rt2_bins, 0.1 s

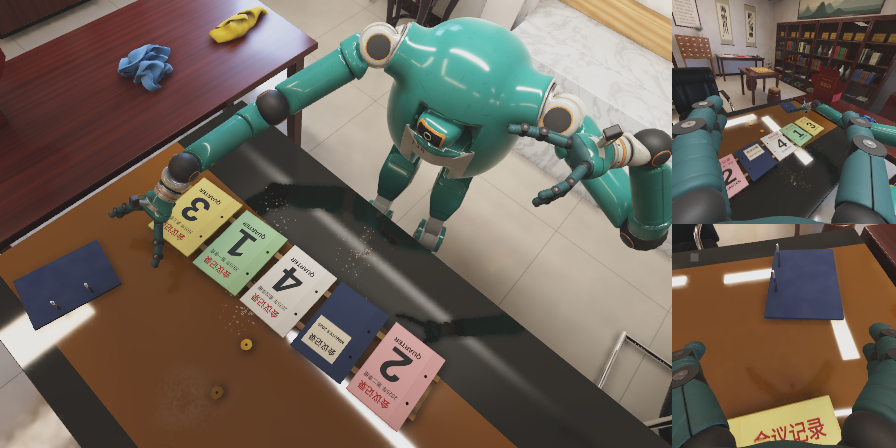R 717 -580 839, 73 -27 -63, -36 -93 -2, 126, tips 0 -93 133, 12 92 135, -12 92 135. L 389 173 1281, 58 -81 -7, -81 -58 6, 126, tips 0 75 145, 12 -74 147, -12 -74 147. Base. Camera 1027 37 1904, -49 -15 -86, -44 89 9

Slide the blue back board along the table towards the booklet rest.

0 128 128 128 128 128 128 0 128 128 128 128 128 128 128 128 128 128 128 128 128 128 128 0 128 128 128 128 128 128 128 128 128 149 126 125
